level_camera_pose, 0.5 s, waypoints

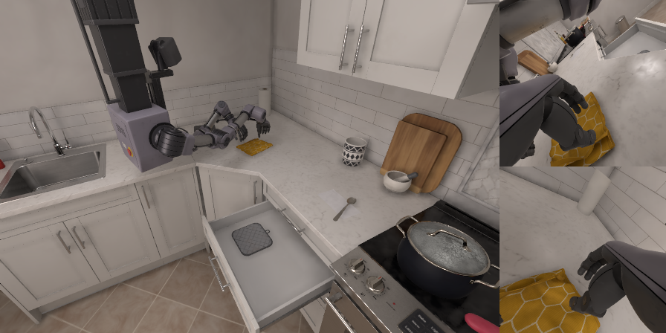R 56 686 1503, -4 100 8, 31 -6 95, 40, tips 15 20 124, 23 74 125, 5 74 125, -13 74 122, -34 75 109. L -90 685 1430, 21 98 -5, -66 18 73, 40, tips 15 -20 124, 23 -74 126, 5 -75 125, -13 -75 122, -34 -76 109. Base. Camera 1052, -1 53 85, 100 3 0
R514671626496600508531494595040t500500500i500500500m500500500r500500500l500500500 L477671607521598495434518573040t500500500i500500500m500500500r500500500l500500500 B500500500

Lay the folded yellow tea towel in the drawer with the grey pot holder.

Rt500499500 Lm500499500 B510537500
